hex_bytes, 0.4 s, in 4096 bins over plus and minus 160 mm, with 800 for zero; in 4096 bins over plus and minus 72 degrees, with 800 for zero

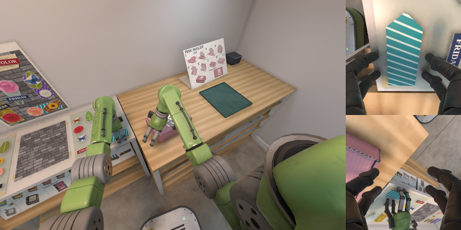R -97 578 356, -33 94 -11, -31 -22 -92, 80, tips 19 -47 146, 18 48 147, -18 48 146, -18 -48 147. L -321 711 449, 0 100 1, -49 -1 87, 77, tips 18 44 147, 18 -49 146, -18 -49 146, -18 42 146. Base. Head -19 50. Camera 1548, 0 77 64, 100 0 0

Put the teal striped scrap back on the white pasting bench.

8008008008008008005D88008008008008008008008008008008008008038017F98048018006DA8008008008008548028008508028008107FF800800800800800
